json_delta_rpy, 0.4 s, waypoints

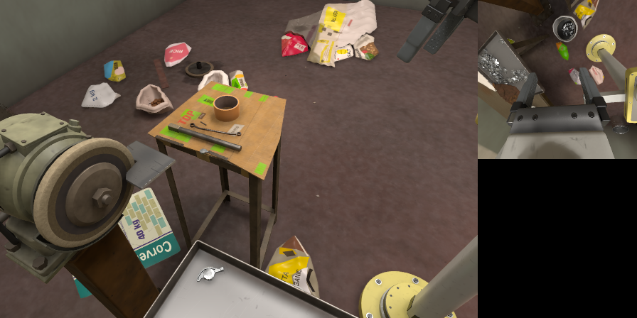R 304 235 433, 25 14 -96, -24 -95 -20, 68. Camera 260 683 634, 44 -54 -72, -80 -60 -4

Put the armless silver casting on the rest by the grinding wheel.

{"arm": {"position": {"x": 106.1, "y": 2.2, "z": -87.5}, "rotation": {"roll": -2.4, "pitch": -5.5, "yaw": -4.3}}}
